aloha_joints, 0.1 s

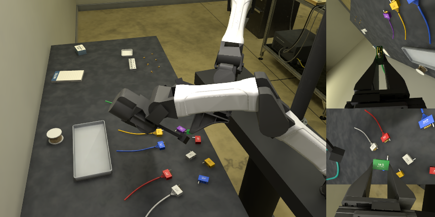R joints 54 9 116 19 99 -94, 372 16 143, 47 39 -79, -42 -69 -59, 31. L joints 25 52 49 45 36 7, 487 -58 168, -5 -87 -48, 57 37 -74, 11. Camera 665 611 736, -25 -75 -61, -95 31 0
[0.441, 0.915, 0.851, 0.781, 0.620, 0.119, 0.15, 0.950, 0.152, 2.025, 0.327, 1.726, -1.637, 0.42]

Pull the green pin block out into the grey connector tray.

[0.403, 0.933, 0.851, 0.775, 0.654, 0.029, 0.01, 0.863, 0.191, 1.977, 0.327, 1.746, -1.529, 0.28]
